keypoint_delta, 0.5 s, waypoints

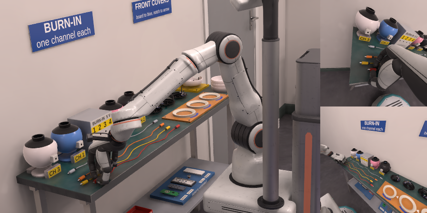R -266 740 1475, -17 98 -10, -49 0 87, 4, tips 24 50 154, 25 89 156, 9 62 105, -14 57 94, -30 56 85. Base. Camera 1537, -2 31 95, 100 7 0

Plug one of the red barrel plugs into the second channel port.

R500501501498499503502499495t500504501i500501500m500500500r500500499l500500500 B500500500
